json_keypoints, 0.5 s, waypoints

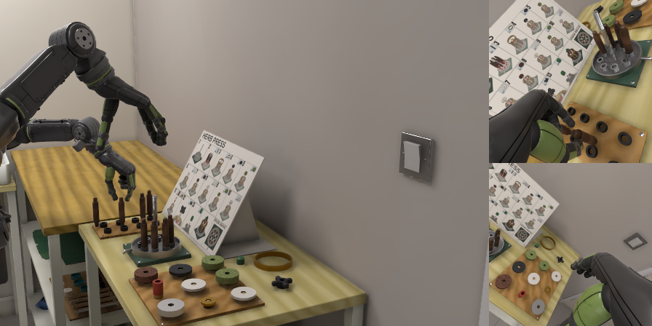R 321 -330 370, 0 0 -100, 100 0 0, 96, tips 15 -12 123, 21 106 124, 4 106 125, -13 107 122, -28 104 102. L 473 181 93, -1 0 -100, -77 64 0, 11, tips 15 -28 124, 15 -64 126, 7 -44 74, -10 -40 66, -21 -39 59. Base. Camera -75 -1425 614, 50 83 -24, 86 -52 0
{"right": {"points": [320.8, -329.8, 490.4, 262.8, -329.7, 370.4, 378.8, -329.6, 370.4], "thumb": [14.9, -12.0, 123.1], "index": [21.1, 105.7, 124.2], "middle": [3.9, 106.3, 125.3], "ring": [-12.6, 106.7, 121.6], "little": [-28.2, 104.4, 102.2]}, "left": {"points": [474.4, 181.2, 213.1, 461.5, 190.8, 93.1, 485.5, 170.8, 93.0], "thumb": [15.0, -27.8, 124.0], "index": [15.2, -64.2, 125.5], "middle": [6.7, -43.8, 73.9], "ring": [-10.1, -40.3, 65.8], "little": [-21.0, -39.3, 59.3]}, "base": [0.0, 0.0, 0.000]}

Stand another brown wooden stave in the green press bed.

{"right": {"points": [320.9, -330.2, 490.1, 262.9, -330.0, 370.1, 378.9, -329.9, 370.1]}, "left": {"points": [474.5, 181.1, 210.6, 465.5, 187.7, 90.7, 482.1, 173.8, 90.6], "thumb": [15.1, -33.2, 124.0], "index": [16.3, -54.6, 125.6], "middle": [6.6, -43.9, 73.8], "ring": [-10.1, -40.5, 64.9], "little": [-20.7, -39.3, 59.5]}, "base": [0.3, 0.0, 0.000]}
